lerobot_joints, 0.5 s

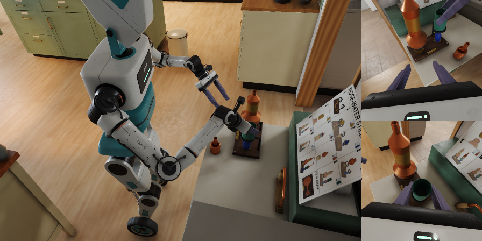R joints 53 25 -58 93 -130 62 10, 598 -9 158, 48 47 -74, 70 -71 0, 57. L joints 3 44 -16 130 -141 67 10, 463 192 135, 60 -35 -72, -50 -87 0, 76. Torso joints 389. Base. Camera 473 -871 1050, -16 70 -70, 99 15 -8
{"right_j1.pos": 53.2, "right_j2.pos": 25.1, "right_j3.pos": -57.7, "right_j4.pos": 92.5, "right_j5.pos": -130.4, "right_j6.pos": 62.1, "right_j7.pos": 9.9, "right_grip.pos": 45, "left_j1.pos": 2.6, "left_j2.pos": 44.3, "left_j3.pos": -15.9, "left_j4.pos": 130.3, "left_j5.pos": -140.7, "left_j6.pos": 67.1, "left_j7.pos": 10.2, "left_grip.pos": 60, "t1.pos": 389.3, "forward.pos": 0.0, "left.pos": 0.0, "turn_left.pos": 0.0}

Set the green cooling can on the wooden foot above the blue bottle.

{"right_j1.pos": 53.1, "right_j2.pos": 25.1, "right_j3.pos": -57.8, "right_j4.pos": 92.5, "right_j5.pos": -130.4, "right_j6.pos": 62.1, "right_j7.pos": 9.9, "right_grip.pos": 61, "left_j1.pos": 2.6, "left_j2.pos": 44.3, "left_j3.pos": -15.9, "left_j4.pos": 130.3, "left_j5.pos": -140.7, "left_j6.pos": 67.1, "left_j7.pos": 10.2, "left_grip.pos": 60, "t1.pos": 389.3, "forward.pos": 0.0, "left.pos": 0.0, "turn_left.pos": 0.0}
